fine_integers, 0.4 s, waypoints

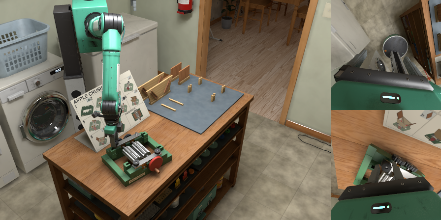R 86 -801 107, 1 1 -100, 40 92 1, 37. L 352 278 429, -1 0 -100, 0 -100 0, 110. Base. Camera 70 -2018 1138, 18 80 -58, 98 -22 0
8582,-80148,10712,6341,30742,193,3723,35205,27835,42928,-31402,4,95,11000,0,0,0

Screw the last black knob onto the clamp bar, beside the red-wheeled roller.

10307,-78022,13858,3623,31211,185,3723,35192,27804,42934,-31404,5,92,11000,6,2,3
